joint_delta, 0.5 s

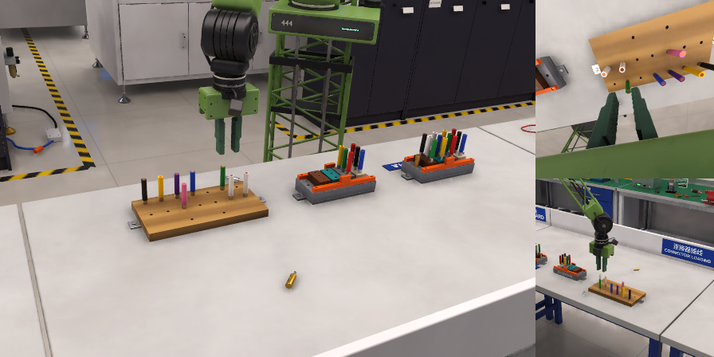R joints 3 57 88 0 34 -42, 961 -47 112, 0 0 -100, 63 -78 0, 22. Torso joints 816. Base. Camera 1939 210 583, -87 -15 -46, -20 98 6

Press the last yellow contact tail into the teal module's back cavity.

R560555365497577443500 B500500500
